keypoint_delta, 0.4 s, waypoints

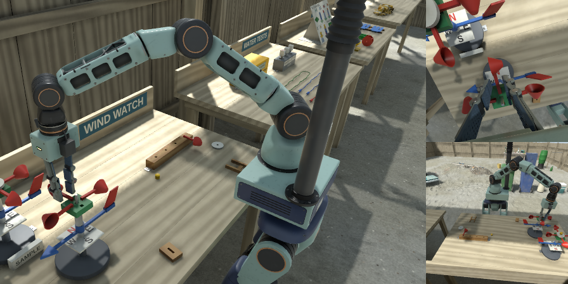R -328 688 839, 2 100 1, 52 -2 86, 28. Base. Camera 919, 5 52 85, 100 -9 0

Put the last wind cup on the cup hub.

R502477504500500501501500501 B500500500
